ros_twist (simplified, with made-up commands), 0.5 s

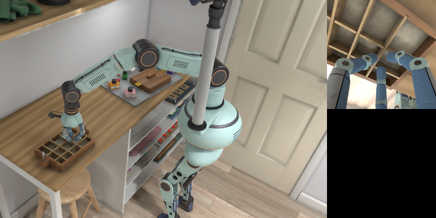R 382 553 63, -1 3 -100, 3 -100 -3, 20, tips 0 -17 147, 18 8 147, -16 9 147. Base. Camera -458 1310 1115, 37 -71 -60, -83 -54 13

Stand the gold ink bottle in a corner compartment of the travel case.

twist: {linear: {x: 0.076, y: -0.176, z: 0.104}, angular: {x: -0.01, y: -0.04, z: -0.26}}
gripper: {position: 0.031}
thumb: {thumb_x: 0.000, thumb_y: 0.000, thumb_z: 0.000}
index: {index_x: -0.012, index_y: -0.002, index_z: -0.001}
middle: {middle_x: 0.004, middle_y: -0.001, middle_z: -0.001}
cmd_vel: {linear: {x: 0.000, y: 0.000}, angular: {z: 0.000}}
